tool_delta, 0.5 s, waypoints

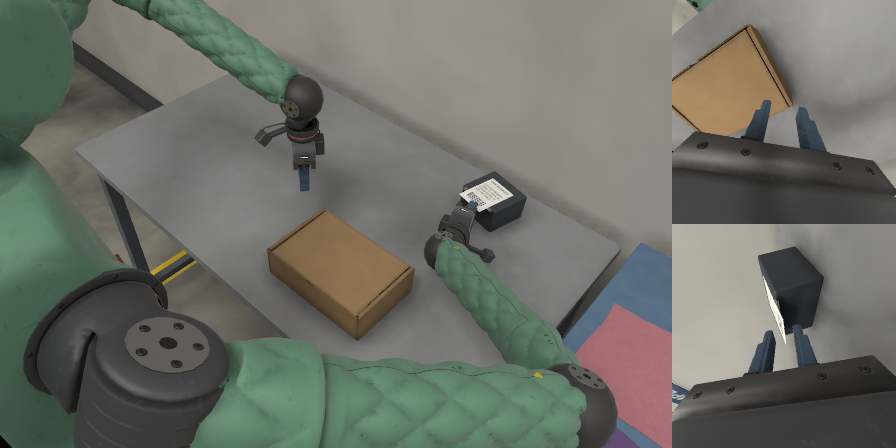R 333 969 988, 46 25 85, -12 97 -22, 26. L -67 839 958, -1 100 -1, -10 0 99, 36. Base. Camera 1052, 0 72 70, 100 -1 0

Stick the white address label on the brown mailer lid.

R498500515507500500496 L500500500 B500500500
